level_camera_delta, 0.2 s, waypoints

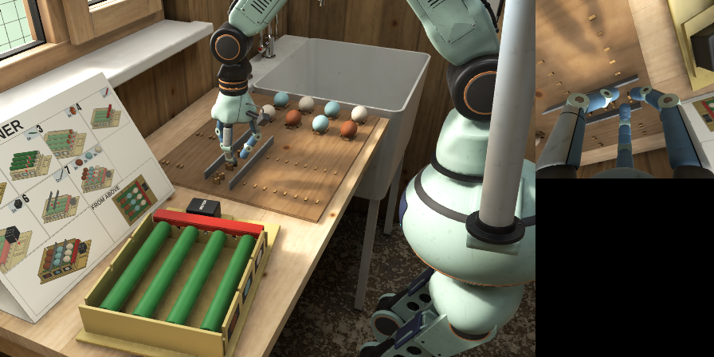R -71 560 962, -1 100 -2, -97 -1 -25, 20, tips 0 -18 147, 15 9 147, -15 9 146. Base. Camera 650, 0 55 84, 100 0 0

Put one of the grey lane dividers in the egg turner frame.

R508501521500518499501t500500500i500500500m500500500 B500500500
